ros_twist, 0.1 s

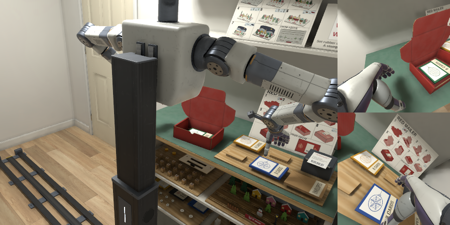R 409 -331 987, 1 0 -100, 100 1 1, 96, tips 15 -18 120, 21 111 121, 4 112 122, -13 113 119, -28 110 98. L 378 333 1014, 1 -42 -91, -100 -1 0, 83, tips 15 2 124, 21 -96 126, 4 -96 126, -13 -97 121, -27 -94 107. Base. Camera -679 -656 1590, 69 60 -40, 67 -74 4

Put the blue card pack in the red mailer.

right_twist: {linear: {x: 0.000, y: 0.000, z: 0.000}, angular: {x: 0.00, y: 0.00, z: 0.00}}
right_gripper: {position: 0.096}
right_thumb: {thumb_x: 0.000, thumb_y: 0.000, thumb_z: 0.000}
right_index: {index_x: 0.000, index_y: 0.000, index_z: 0.000}
right_middle: {middle_x: 0.000, middle_y: 0.000, middle_z: 0.000}
right_ring: {ring_x: 0.000, ring_y: 0.000, ring_z: 0.000}
right_little: {little_x: 0.000, little_y: 0.000, little_z: 0.000}
left_twist: {linear: {x: 0.000, y: 0.000, z: 0.000}, angular: {x: 0.00, y: 0.00, z: 0.00}}
left_gripper: {position: 0.083}
left_thumb: {thumb_x: 0.000, thumb_y: 0.000, thumb_z: 0.000}
left_index: {index_x: 0.000, index_y: 0.000, index_z: 0.000}
left_middle: {middle_x: 0.000, middle_y: 0.000, middle_z: 0.000}
left_ring: {ring_x: 0.000, ring_y: 0.000, ring_z: 0.000}
left_little: {little_x: 0.000, little_y: 0.000, little_z: 0.000}
cmd_vel: {linear: {x: 0.000, y: 0.000}, angular: {z: 0.00}}
